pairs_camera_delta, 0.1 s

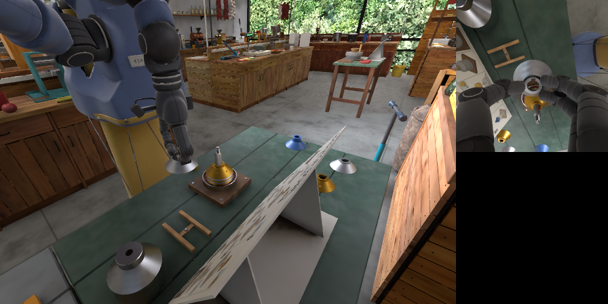R -126 11 536, 2 85 52, -47 -45 76, 24, tips 0 -23 158, 15 23 160, -15 23 160. Base. Camera 452, -3 -85 -52

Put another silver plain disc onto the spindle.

position x=+26 y=-23 z=+11 rotation rx=+0.4 ry=+15.7 rz=+9.4 grip=-15 thumb thumb_x=+0 thumb_y=+5 thumb_z=-2 index index_x=+0 index_y=-4 index_z=-2 middle middle_x=+0 middle_y=-6 middle_z=-2 | base forward=+0 left=+0 turn_left=+0.0
